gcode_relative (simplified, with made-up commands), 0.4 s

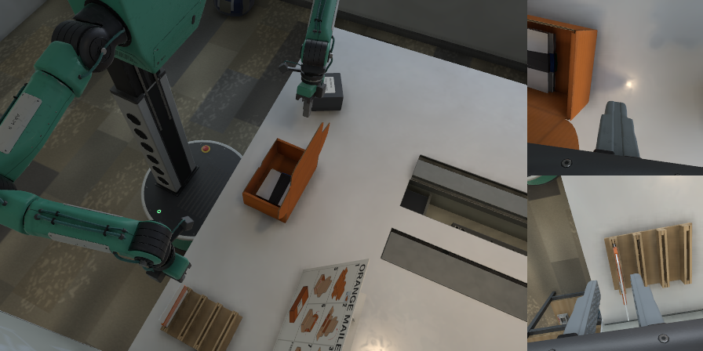R 467 -554 206, 1 0 -100, 100 5 1, 34. L 515 99 146, 7 -27 -96, -1 96 -27, 0. Base. Camera 843 -704 1218, -27 43 -86, 87 49 -3

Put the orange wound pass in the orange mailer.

T1 G91 G1 X2.8 Y-17.6 Z-47.2
T2 G91 G1 X0.0 Y0.0 Z0.0 A0.0 B0.0 C0.0 S0.4
